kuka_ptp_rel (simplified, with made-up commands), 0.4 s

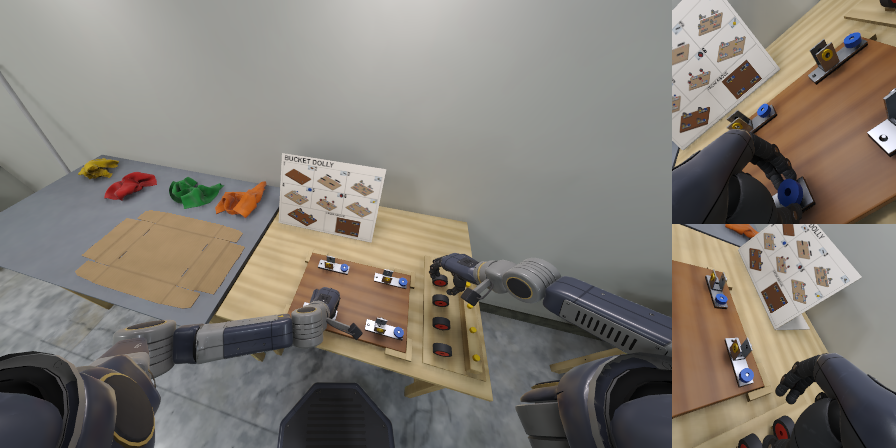R joints 88 82 -120 109 69 -28 4, 409 -307 162, 1 0 -100, 91 42 0, 42, tips 15 18 124, 24 75 125, 6 75 125, -10 40 66, -21 39 60. L joints 44 38 -121 101 -4 -66 74, 366 15 48, 0 -1 -100, -96 26 0, 20, tips 14 -27 124, 24 -62 126, 6 -61 125, -10 -43 56, -22 -42 51. Torso joints 699. Base. Head 0 49. Camera 111 -1 758, 66 0 -75, 0 -100 0

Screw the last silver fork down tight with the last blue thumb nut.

R: PTP_REL {A1 0.03, A2 0.00, A3 0.01, A4 0.06, A5 -0.07, A6 -0.03, A7 0.06}
R: GRIP(41.7)
L: PTP_REL {A1 -0.24, A2 0.03, A3 0.32, A4 0.29, A5 -0.08, A6 -0.58, A7 -0.22}
L: GRIP(25.6)
L: SET_thumb({thumb_x -1.9, thumb_y 20.4, thumb_z 4.7})
L: SET_index({index_x 1.3, index_y -14.2, index_z 3.1})
L: SET_middle({middle_x 0.4, middle_y -9.4, middle_z 2.8})
